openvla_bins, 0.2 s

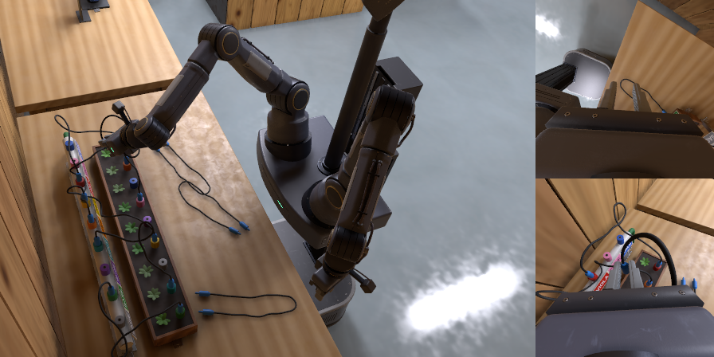R -460 -107 1460, -74 4 67, 51 -62 60, 13. L 143 283 1290, -13 63 76, -72 47 -51, 28. Base. Camera 1326, 13 -63 -76

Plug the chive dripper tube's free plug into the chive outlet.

91 131 139 132 113 111 0 128 128 128 128 128 128 66 128 128 128
